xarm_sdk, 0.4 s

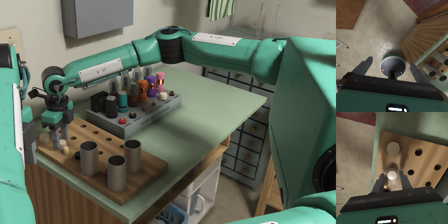R 741 -285 950, 1 0 -100, -9 -100 0, 42. L 623 136 1165, 0 0 -100, 0 -100 0, 110. Base. Camera 310 555 1572, 9 -87 -49, -99 -14 6
right.set_servo_cartesian([740.7, -285.5, 950.4, -179.9, -0.5, -5.4])
right.set_gripper_position(326)
left.set_servo_cartesian([622.6, 135.6, 1164.6, -180.0, 0.1, 0.0])
left.set_gripper_position(850)
base.move(0.0, 0.0, 0.0)

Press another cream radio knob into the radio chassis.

right.set_servo_cartesian([740.9, -285.0, 939.5, -179.9, -0.5, -5.5])
left.set_servo_cartesian([622.5, 135.6, 1164.7, -180.0, 0.0, 0.0])
